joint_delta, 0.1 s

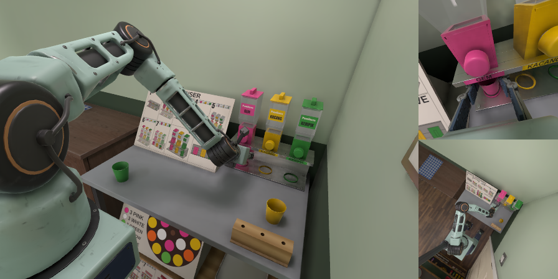R joints -27 79 -46 110 -11 -63 51, 680 -92 63, 87 0 -49, 0 -100 0, 52. Torso joints 388. Base. Camera -32 -270 506, 80 37 -48, 45 -89 5

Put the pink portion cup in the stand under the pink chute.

R502505503496504500498491
